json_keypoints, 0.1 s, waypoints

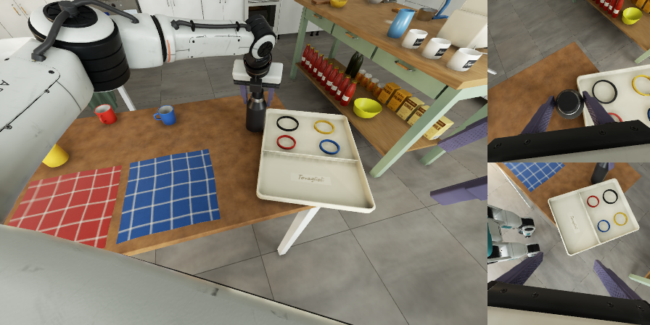R 412 -273 228, 12 27 -96, 92 -39 0, 128. L 705 113 110, 47 5 -88, 9 -100 -1, 70. Base. Head 14 52. Camera 143 19 480, 60 15 -78, 25 -97 0
{"right": {"points": [398.1, -305.9, 342.4, 343.8, -244.5, 227.7, 480.1, -302.2, 227.8]}, "left": {"points": [648.9, 107.4, 216.4, 708.6, 68.4, 109.9, 700.8, 158.3, 110.9]}, "base": [0.0, 0.0, 0.000], "head": [0.249, 0.902]}

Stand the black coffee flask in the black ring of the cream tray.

{"right": {"points": [398.9, -306.2, 342.3, 344.0, -245.3, 227.7, 480.4, -302.8, 227.3]}, "left": {"points": [662.0, 74.2, 206.8, 720.7, 44.4, 100.5, 714.8, 114.0, 100.7]}, "base": [-0.1, 0.1, 0.000], "head": [0.252, 0.899]}
